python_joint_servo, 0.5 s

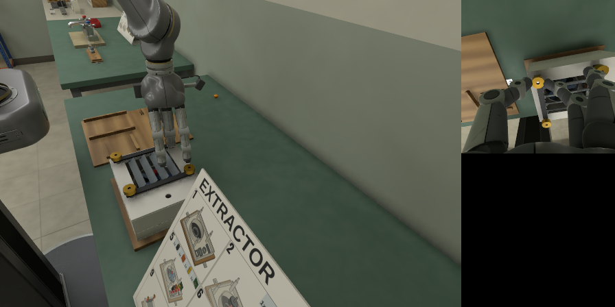R joints -31 29 -59 134 28 43 39, 408 -152 114, -1 -4 -100, -31 -95 4, 21, tips 0 -24 175, 30 94 177, 0 21 178, -30 94 176. Torso joints 823. Base. Camera 195 -686 511, 49 61 -63, 80 -59 5
arm.servo_j([-0.545, 0.502, -1.035, 2.332, 0.487, 0.748, 0.687])
arm.gripper.move(0.021)
arm.move_thumb(0.000, -0.024, 0.175)
arm.move_index(0.030, 0.094, 0.177)
arm.move_middle(0.000, 0.021, 0.178)
arm.move_ring(-0.030, 0.094, 0.176)
torso.move(0.823)
base.move(0.000, 0.000, 0.000)

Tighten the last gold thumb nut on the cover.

arm.servo_j([-0.681, 0.757, -1.269, 2.291, 0.671, 1.046, 1.446])
arm.gripper.move(0.006)
arm.move_thumb(0.000, -0.014, 0.171)
arm.move_middle(0.000, 0.004, 0.172)
